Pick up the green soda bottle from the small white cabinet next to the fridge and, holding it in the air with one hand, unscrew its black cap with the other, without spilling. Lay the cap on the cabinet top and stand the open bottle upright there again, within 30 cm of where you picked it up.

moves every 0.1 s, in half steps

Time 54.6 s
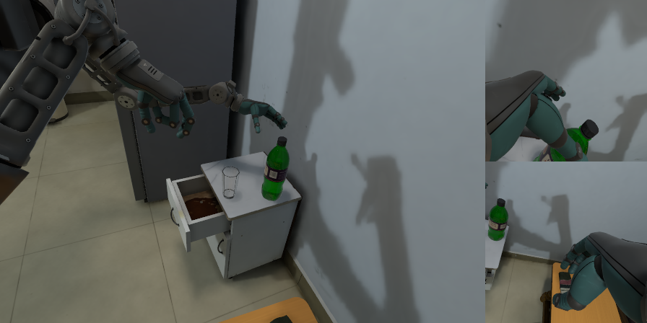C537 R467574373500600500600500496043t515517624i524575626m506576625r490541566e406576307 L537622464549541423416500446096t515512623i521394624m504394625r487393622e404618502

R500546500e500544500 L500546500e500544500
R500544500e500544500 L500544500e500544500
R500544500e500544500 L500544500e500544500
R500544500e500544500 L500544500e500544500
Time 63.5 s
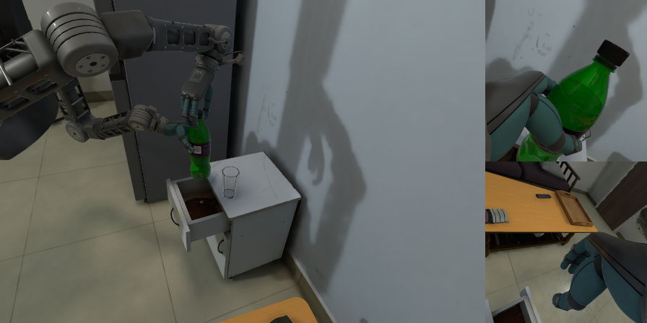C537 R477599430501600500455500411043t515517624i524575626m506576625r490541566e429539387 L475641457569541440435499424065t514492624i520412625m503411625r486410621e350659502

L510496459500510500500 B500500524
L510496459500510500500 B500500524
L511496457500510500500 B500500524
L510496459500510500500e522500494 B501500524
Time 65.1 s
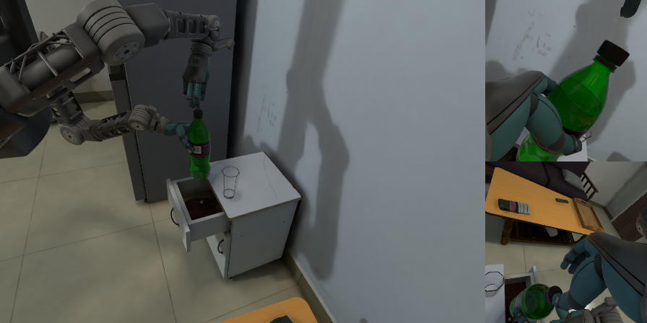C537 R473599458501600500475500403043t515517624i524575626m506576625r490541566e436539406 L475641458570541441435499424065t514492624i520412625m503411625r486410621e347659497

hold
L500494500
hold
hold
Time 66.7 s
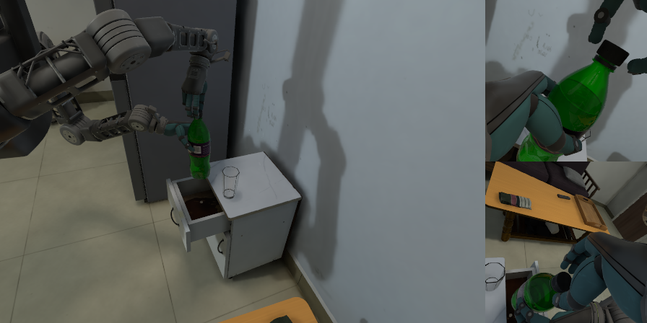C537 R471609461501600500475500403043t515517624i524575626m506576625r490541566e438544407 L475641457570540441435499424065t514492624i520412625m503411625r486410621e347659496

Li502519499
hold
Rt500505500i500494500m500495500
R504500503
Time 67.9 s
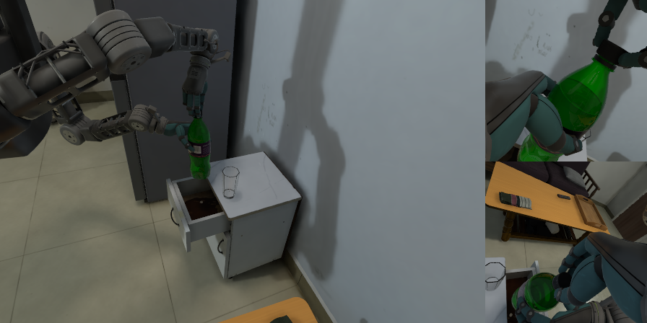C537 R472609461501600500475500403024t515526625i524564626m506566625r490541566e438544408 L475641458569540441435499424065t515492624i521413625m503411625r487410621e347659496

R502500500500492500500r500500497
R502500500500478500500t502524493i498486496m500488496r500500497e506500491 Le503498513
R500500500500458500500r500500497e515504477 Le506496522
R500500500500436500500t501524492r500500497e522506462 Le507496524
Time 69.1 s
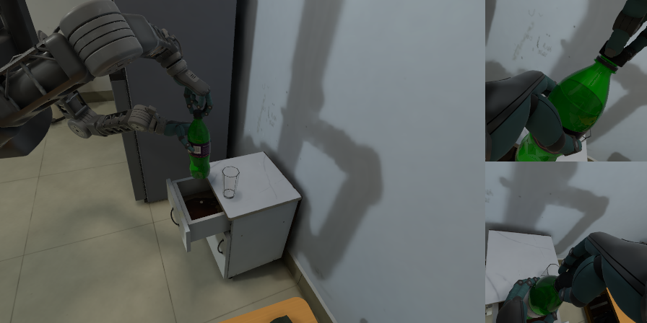C537 R472609461500600500599500487021t508528623i524562625m507567626r490542556e443535376 L475641458570541441435499424065t514492624i520413626m503411625r487410621e351657506

R502498498502388500500t508531488i497484494m498481492r500501500
R502498500502390500500
R504498499502398498500t509531488e511546416
R504498499502410498500
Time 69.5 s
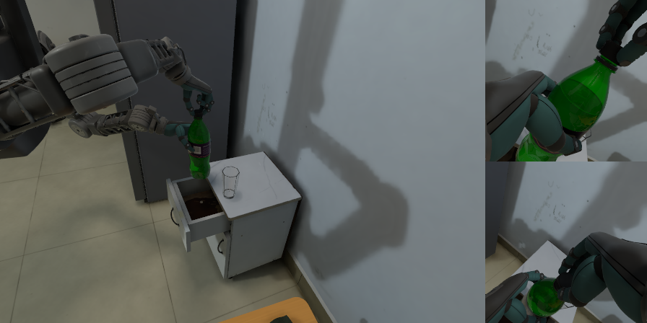C537 R471609461500600499579500562021t512528624i523563626m505566626r490543556e446543355 L475641458569541441435499424065t514492624i520413626m503411625r487410621e351657507

R506498499502418500500
R506498499500420500500t504532487i498482493m501484492
R504498501500420500500e518566481
R504498501502422500500e525588497
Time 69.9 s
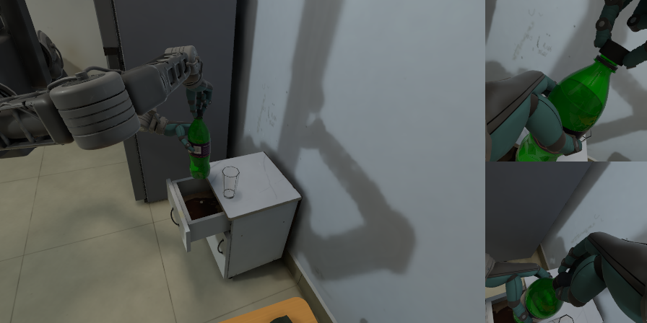C537 R471609461501600499530501595021t514528624i525563626m506565625r490543556e449554348 L475641458569541441435499424065t514492624i520413626m503411625r487410621e351657507

R504500501500416500500e528610512 L500498500
R504500501500408500500e527606538
R502502500500400502500
R502500502500392502500
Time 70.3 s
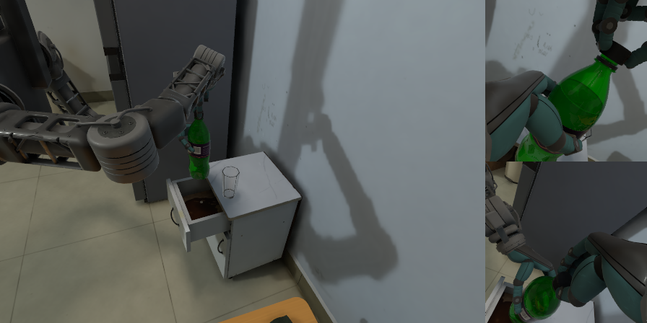C537 R472609461501600499466501594021t514528624i525563626m507566625r490543556e454574355 L475641458569541441435499424065t515492624i520413626m503411625r486411621e351657507

R500498502500388502500
R500500502500386502500t504532487m499483492e506500611
R500500502500384502500
R497500504500384502500e488474622
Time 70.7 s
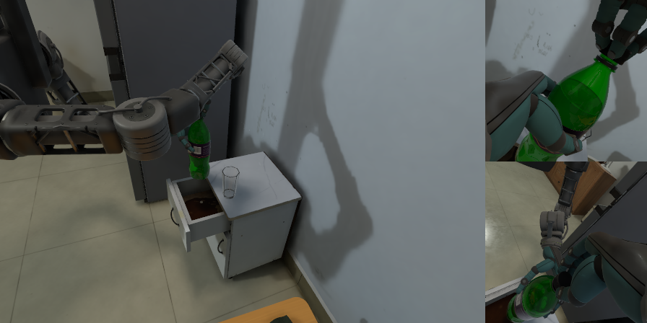C537 R472609461501600500408501539021t514528624i526563626m507566625r490543556e455575377 L475641457569541441435499424065t515492624i520413626m503411625r486411621e351657507

R497500504500394502500e479466604 L500498502
R498498502498414500500t505532487e477452581
R498498500498430500500e474432566
R500498500498444500500e471430553
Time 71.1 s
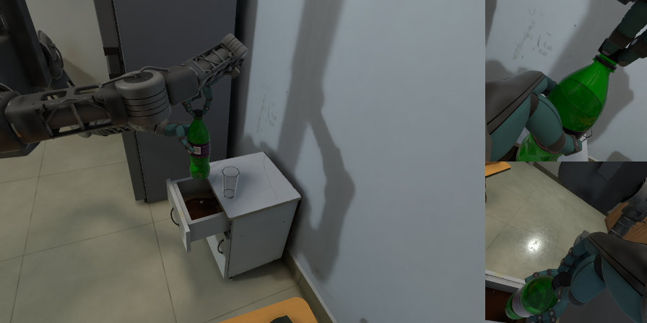C537 R471610461500600501403500475021t515528624i526563626m507565625r490543556e451565394 L475642458569541441435499424065t514492624i520413626m503411625r486411621e351657507

R502496500498458500500t504529489i496483493m499485493e471444541
R502496500500476500500t503522493i496486495m499488495r500500499 L502496500
hold
Rt503523493
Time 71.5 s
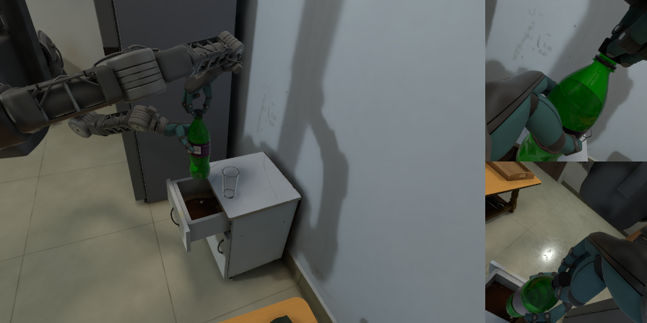C537 R472609461500600500410500457022t516527624i524564626m506565625r490543555e447558400 L475641458569541441435499424065t515492624i520413626m503411625r486411621e351657507

hold
hold
hold
Lr502506500
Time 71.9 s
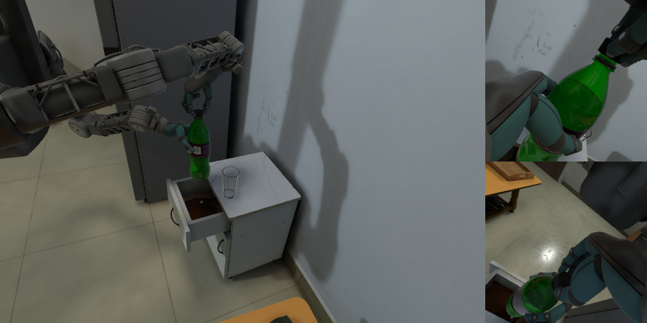C537 R472609461500600500410500457022t516527624i524564626m506565625r490543555e447558400 L475641458569541440435499424065t515492624i520413626m503411625r486411621e351657507

Re497492504
R502496502
hold
R502498500
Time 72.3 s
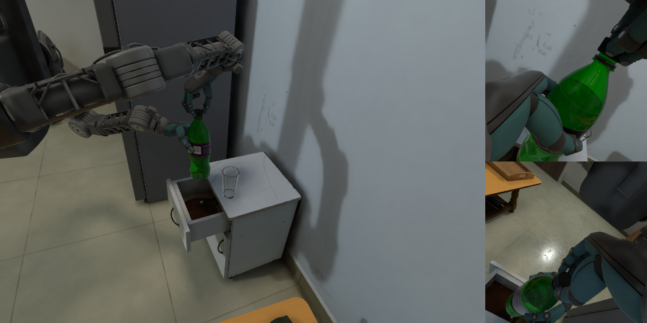C537 R472609461500600500410500457022t516527624i524564626m506565625r490543555e447557400 L475641458569541440435499424065t515492624i520413626m503411625r487411621e351657507

hold
Rt501512497i499493498m500494498
Rt500501500i500500501m500499500
Rt500498500i500502500m500502500
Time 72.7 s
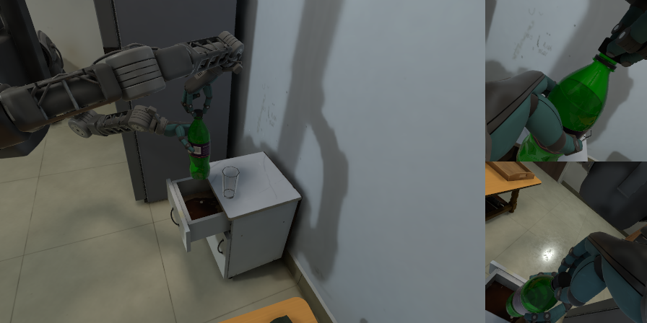C537 R472609461500600500410500457024t516526624i525565626m506566626r490543555e447557400 L475641458569541440435499424065t515492624i520413626m503411625r487411621e351657507

Rt500496500i500504500m500504500
Rt500490500i500511499m500510499r500499503
Rt500492500i500512499m500510499r500499505
R502498500500506500500t500496500i499507499m500505499r500499506
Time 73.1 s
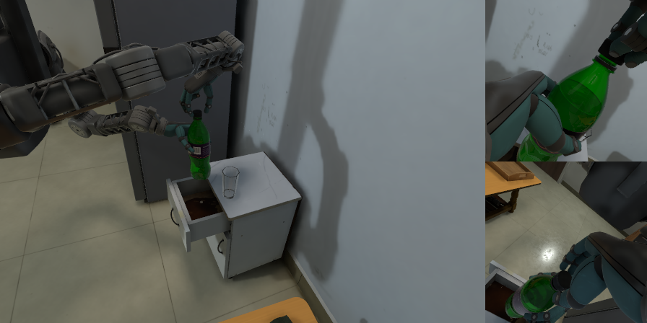C537 R472609461500600500410500457042t516518625i525575626m506575625r490542558e447557400 L475642458569541441435499424065t513492624i520413626m503411626r487410621e351657507

R502500500500516500500i499501500r500499505
R502500500500534500500m500499500r500499505
R502500500500556500500t499500500r500499504 Lt505471496m500509498r500506500
R502500500500576502500r500499503e522510431
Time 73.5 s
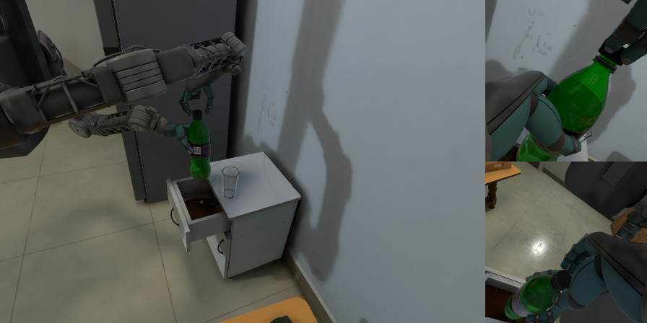C537 R472609461500600500402500480043t515518624i524576626m506576625r490541565e449558395 L475642458569541441435499424065t513492624i520413626m503411625r487410621e351657507

R502500498500592502500e525514407
R502500498500602502500e522516390
R502498498500604500500
R502498500500604500500
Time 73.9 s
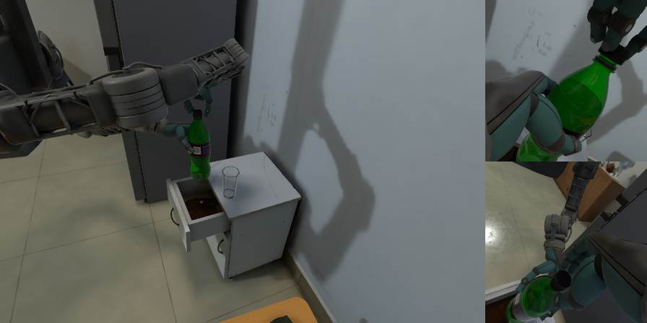C537 R472609461500600499413501549043t515518624i524576626m506576625r490540566e453560374 L475641457569541441435499424065t514492624i520413626m503411625r487410621e351657507

R502498500502604500500
R500498500502606500500e480460408
R500498500502604500500
R500498502502600500500e461424449 Lt506471497i500518499
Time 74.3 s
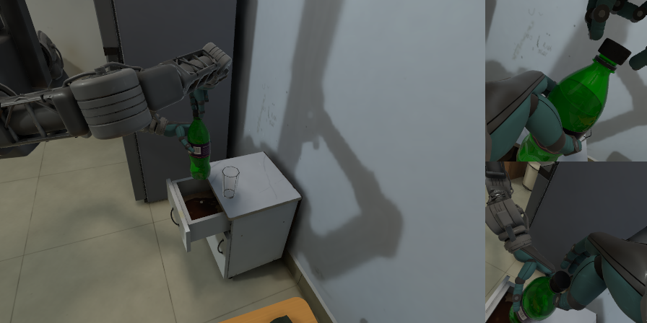C537 R472609461500600499471501596043t515518624i524576626m506576625r490540566e450552356 L475641457569540440435499424065t514492624i520413626m503411625r487410621e351657507

R500498502502592500500e455408481
R499496504502584500500
R499498506502582500500e432380543
R499498506502580502500e410368580
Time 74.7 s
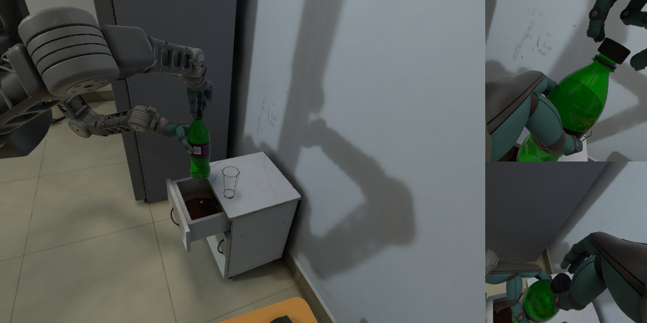C537 R471609461500600499534500594043t515518624i524576626m506576625r490540566e438531357 L475642457569541441435499424066t515493625i520413626m503411625r487411621e351657507

R499498504502578502500
R502498502500576500500e393404613
R502498500500574500500e415442597
R502498500500580502500e444472576
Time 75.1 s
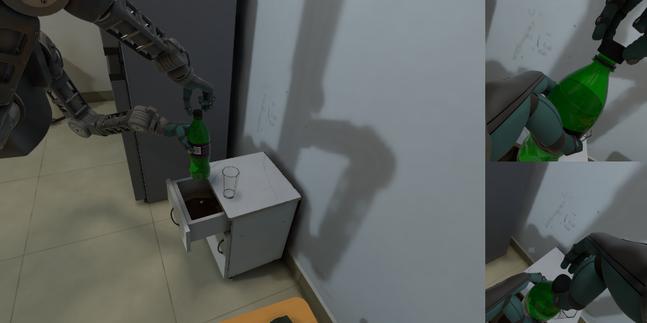C537 R472609461500600500578500562043t515518624i524576626m506576625r490540566e418510378 L475642458569541441435499424066t515493625i520413626m503411625r487411621e351657507

R502500500500590502500e478496557 Lt504470496
R502498502500598500500e512516543
R502500502500602500500e540534537
R502500500500604502500e560550535
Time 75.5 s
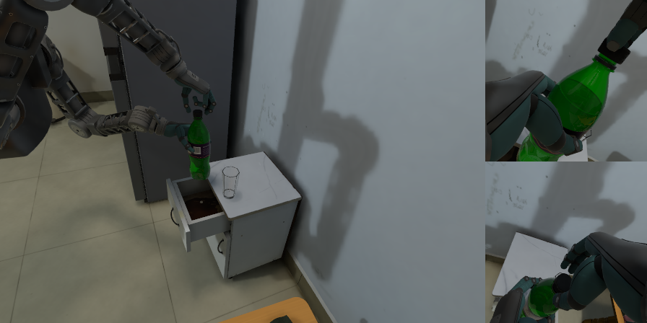C537 R472609461500600500600500498043t515518624i524576626m506576625r490540566e419513388 L475642457569541441435499424065t515493624i520413626m503411625r487411621e351657507

R502502500500606502500e570568537
R502502498500606502500e574582537
R502502498500604502500e568588538
R503502496500604502500e555586542
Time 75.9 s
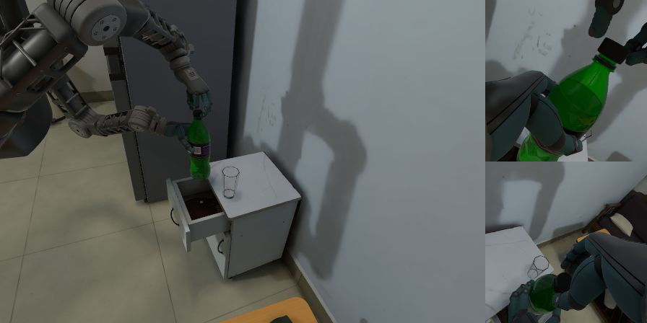C537 R472609461500600501571501429043t515518624i524576626m506576625r490540566e433528395 L475641458570541441435499424065t515493624i520413626m503411625r487411621e351657507

R502502498498604502500e551594539
R500502498498600502500e547596532
R503502496498592502500
R503502496500578502500e504536529 Lt503471496i501518499m501509499
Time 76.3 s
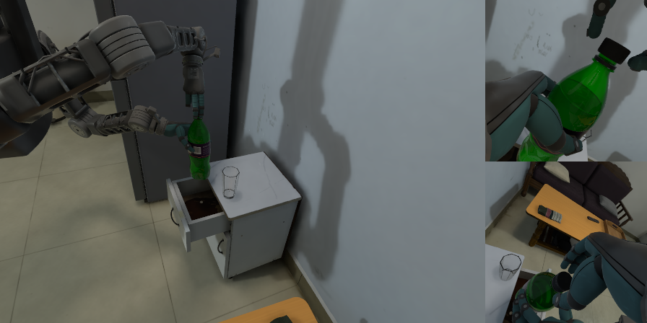C537 R472609461500600500506500400043t515518624i524576626m506576625r490540566e442546403 L475641458570541441435499424065t515493624i520413626m503411625r487411621e351657507

R500500500500558500500e486500530
R502500500500538500500e476480528
R502498500500518500500
hold
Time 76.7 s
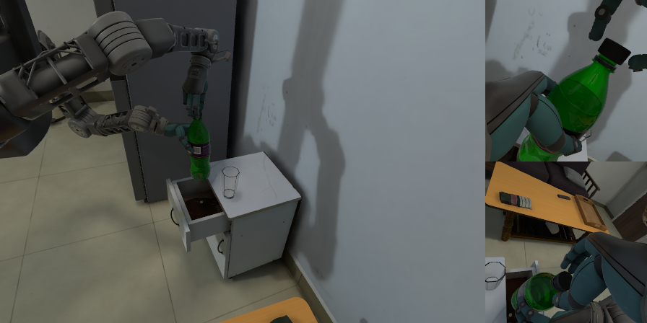C537 R472609461500600500475500403043t515518624i524576626m506576625r490540566e438545408 L475641458569541441435499424065t514493624i520413626m503411625r487411621e351657507

hold
hold
hold
Rt500505500i500494500m500496500
